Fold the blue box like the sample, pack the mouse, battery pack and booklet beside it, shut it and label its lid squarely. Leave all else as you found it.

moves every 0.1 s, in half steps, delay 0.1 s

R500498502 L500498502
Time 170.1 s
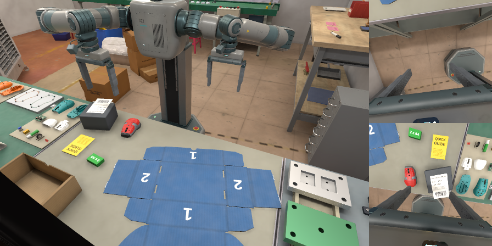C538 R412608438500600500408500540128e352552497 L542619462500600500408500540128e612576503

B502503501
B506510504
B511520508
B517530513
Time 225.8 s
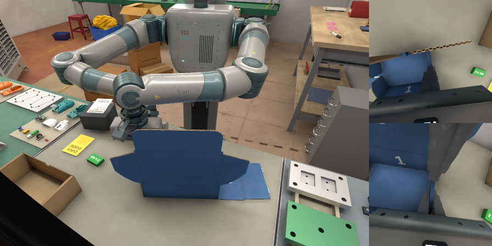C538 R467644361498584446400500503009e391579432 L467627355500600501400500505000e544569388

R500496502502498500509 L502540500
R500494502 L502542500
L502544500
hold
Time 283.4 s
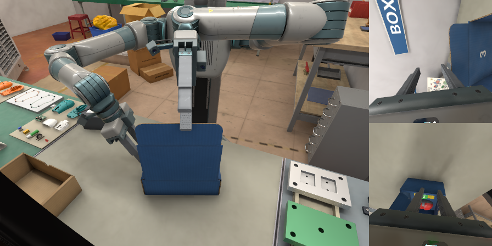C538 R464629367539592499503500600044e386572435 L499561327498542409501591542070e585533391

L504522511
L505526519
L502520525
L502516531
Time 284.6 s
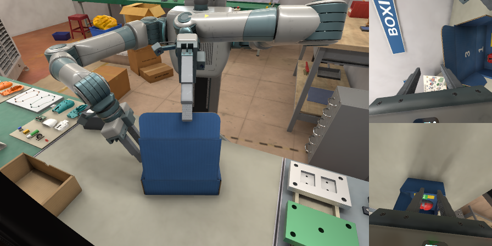C538 R464629367539592499503500600043e386572435 L500567343499541409500591541068e584533390

L500562544508500499500
L500560542518500501500e492508497
L500562538528500500500e498494502
L502566531538500500500e508496501
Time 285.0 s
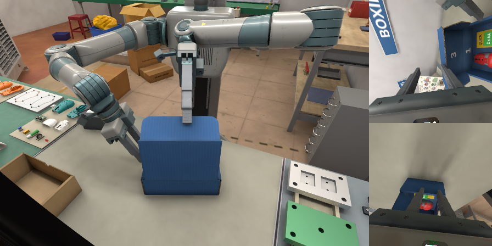C538 R464629367539592499503500600043e386572435 L500578351499549413501587549069e582535390

L500574524547500499500e508512497
L501578522551500499500
L502580527551500499500
L502582541542500500500
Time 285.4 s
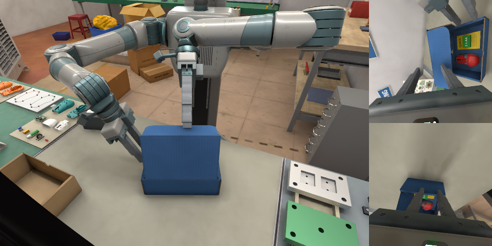C538 R464629367539592499503500600043e386572435 L500588355499567426501574567070e583536390

L502588555535500499496
L501588561522500499500
L502588557514500500490
L501580547
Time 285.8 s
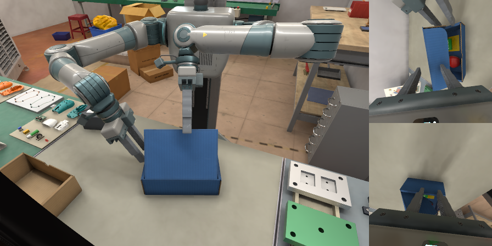C538 R464629367539592499503500600043e386572435 L500601363499580439501561580058e584543388

L502574539500500500493
L502562531494500499500e483532491
L502554527490500499497e479528493
L501546520490500499500e483524493
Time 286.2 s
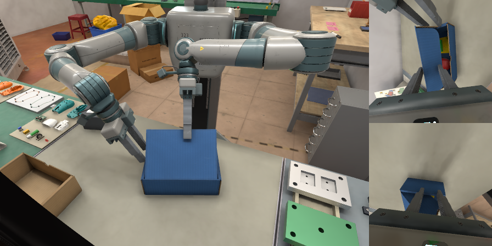C538 R464629367539592499503500600043e386572435 L500612370499579439501561579048e582549386

L502540516492500499500e485528494
L500534512496500499497e486524496
L501530510e490520497
L501522506500500500500
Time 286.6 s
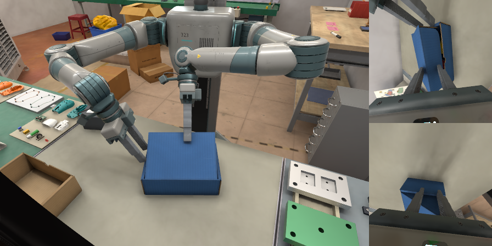C538 R464629367539592499503500600043e386572435 L500618373499577436501564577046e579553385

hold
hold
L500504498
hold
hold
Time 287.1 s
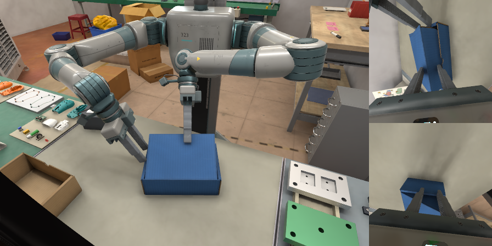C538 R464629367539592499503500600043e386572435 L500620373499576436501564576046e578554385

L501510508508498499500
L501518518516498500515
L502532527522498499500
L502542531524500500521
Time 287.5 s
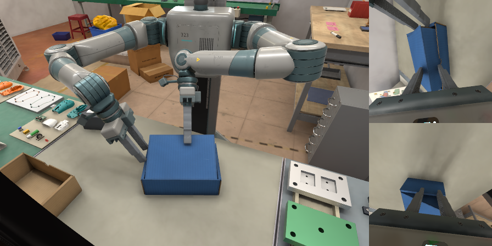C538 R464629367539592499502500600043e386572435 L500623375500581441501559581061e578556385

L500548526520500499500
L501550520516500500500
L500546512
R497512504 L501544506506500501500
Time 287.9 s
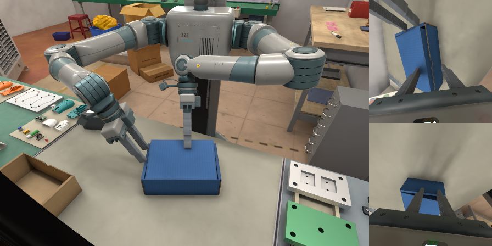C538 R464629367539592499502500600043e386572435 L500630379500586449501551586072e579561384

R486482502 L502530502
R471448504 L502512502
R459412502 L501478504
R459396502 L501446504
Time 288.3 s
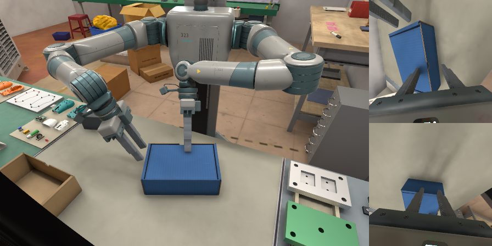C538 R460623367538593499502500600044e385569436 L500633379500586449501551586072e579563384

R471422502 L501416504e503442507
R485456504 L503402505
L510402497
R500496502 L520408489
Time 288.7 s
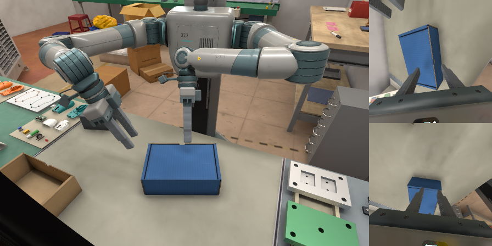C538 R457613368537593499502500600044e384564437 L500621380500587450501550587072e580556385

L518432488
L513462494
hold
hold
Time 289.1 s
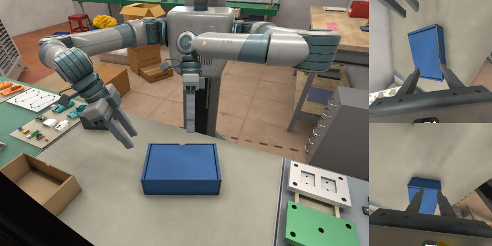C538 R457613368537593499502500600044e384564437 L503611378500587450501550587072e584548386

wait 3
R504498503
R504500501
hold
L504498503
R502498502
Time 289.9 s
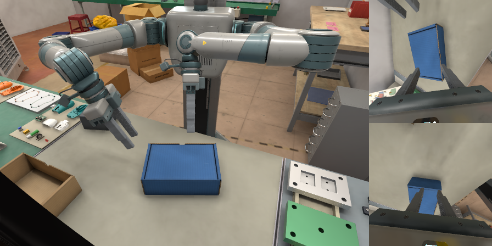C538 R457613367537593499502500600044e384564437 L503611378500587450501550587072e584548386

hold
hold
B500500499
B496503493
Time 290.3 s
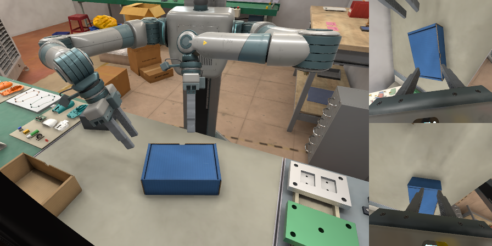C538 R457613367537593499502500600044e384564437 L503610378500587450501550587072e584548387

B490507481
L501498504 B482513466
B476518452
B470523441
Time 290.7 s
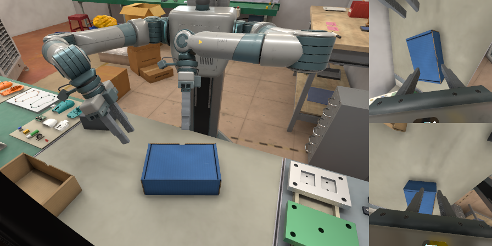C538 R451613376537593497509500600044e383564447 L498611383496587450507550586072e580548386

B465527432
B462530426
B461531422
B462531422
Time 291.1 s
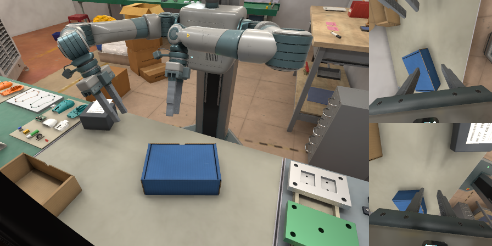C538 R438613404536593489528500596044e385564485 L486610402487587452523550583072e568548388

B463530425
B466527430
B470524438
B475519449
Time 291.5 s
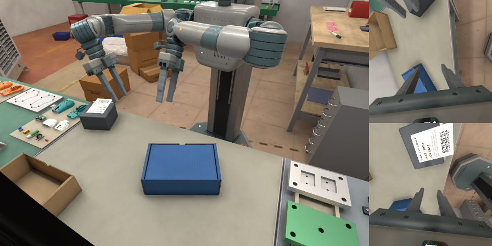C538 R431613435533593482548500588044e396564526 L477610423477587456540550577072e554548393

B480514462
B487509476
hold
hold
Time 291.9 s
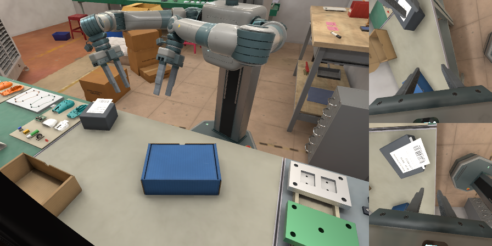C538 R430613450531593479556500583044e406564548 L474610433473587458548550572072e547548396

hold
hold
hold
hold
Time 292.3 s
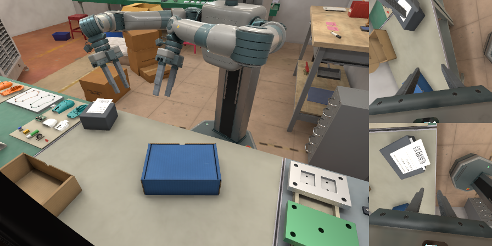C538 R429613449531593479556500583044e406564547 L474611433473587458548550572072e547548396

hold
hold
R500500502498500502514 L505500495500498500460
R490500511489496508500 L521500467506494499460
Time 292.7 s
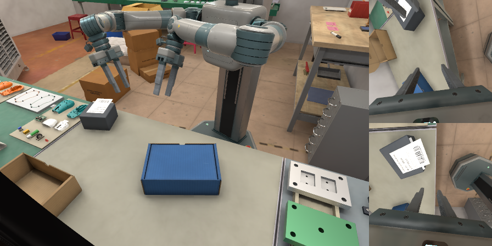C538 R430613449531593479556500583044e406564547 L474611433473587458548550572072e547548396

R479502519477494519500 L542500435513486496460
R470502526468492526500 L556502409517482494489
R468502528465490529500 L563502400519478495500
R465504529463490529500 L563504398519478495500
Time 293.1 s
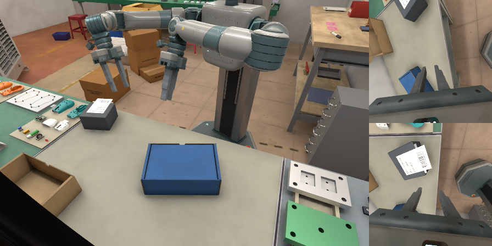C538 R426614452522592468553516584058e404565555 L480611423478590462543544579028e555550392

R463504529464488527500 L562504396519478495500
R463504529464490527500 L562504396519478495500
R465504529464490527500 L562502396519478495500e594514479
R465504529463490529500 L562504396519478495500
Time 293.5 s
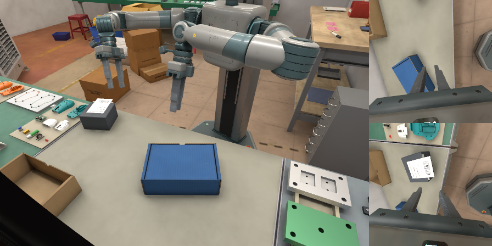C538 R419615457509585448541544580058e403570575 L491612403485595471532532589028e577554385

R465504529463490529500 L564504396519478495500
R465502529463488529500 L562504396519478495500
R466502527463490529500 L562504396519478495500
R463504529463490529500 L561504398519478493500
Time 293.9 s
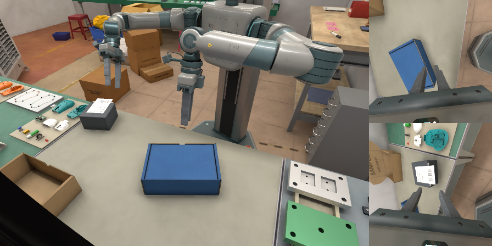C538 R413616462499573432527566570058e404575592 L501613386492598481522520595028e590557383

R464504527463490529500 L563504398519478493500
R466506525466490527500e523522580 L562502396519478495500e536506499
R469508518466490527500 L562502396519478495500
R475518492473492520500 L562502396517478494500
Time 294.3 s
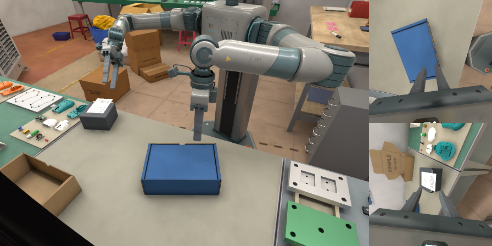C538 R408617465493560420514580558058e407579603 L510614371496600491512509599028e596558383

R478530469482494516500 L559504401517480494500
R485526465 L543504429511486496500
R493516477
hold
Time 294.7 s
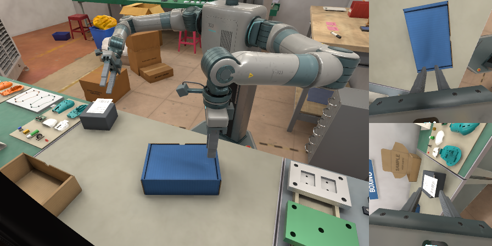C538 R404621461491550414505586550058e408584604 L518615355500600501501499600028e598559383

L504494503
hold
hold
hold
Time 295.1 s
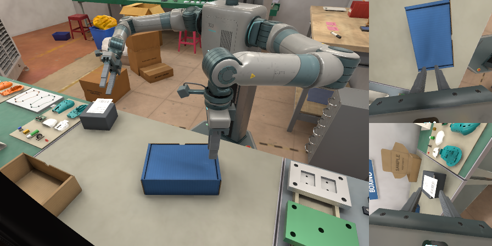C538 R404621461491550414505586550058e408584604 L519614355500600500501500600028e599559383

hold
R500498502 L500498502
hold
hold
R500498500
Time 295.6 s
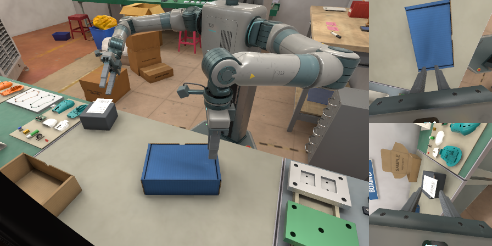C538 R403621461491550414505586550058e408584604 L518614355500600500501500600028e598559383

hold
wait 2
R500506488
R500516472
R498524459
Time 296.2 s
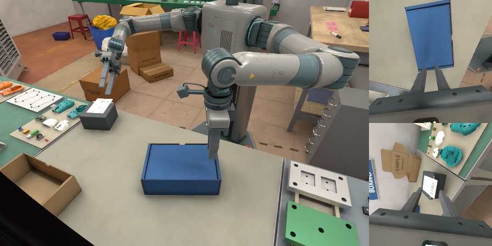C538 R403622460491550414505586550058e408584604 L518614355500600500501500600028e598559383

R496524457
R497518465
R500512476500500500460
R502506488498500500460
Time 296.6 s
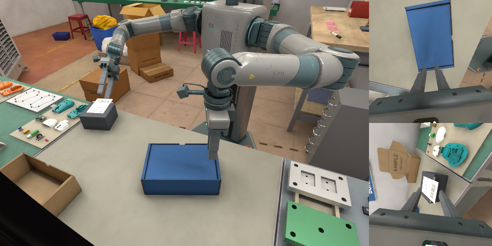C538 R403626453491550414505586550057e407587597 L518614355500600500501500600028e598559383

R503502496500500500460
R502500500500500500482
R500498500
hold
